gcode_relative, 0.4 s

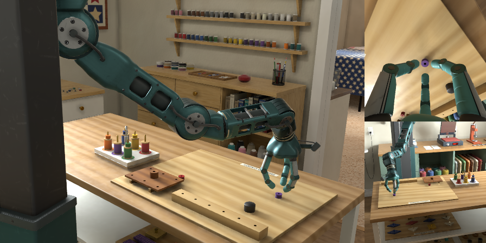R 536 -380 893, 0 0 -100, -99 12 0, 31, tips 0 -24 153, 21 12 153, -20 12 152. Base. Camera -633 -582 1404, 88 39 -27, 42 -91 2

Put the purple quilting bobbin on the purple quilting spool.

G91 G1 X-0.2 Y0.8 Z-8.9 A0.0 B0.0 C0.0 S31.0
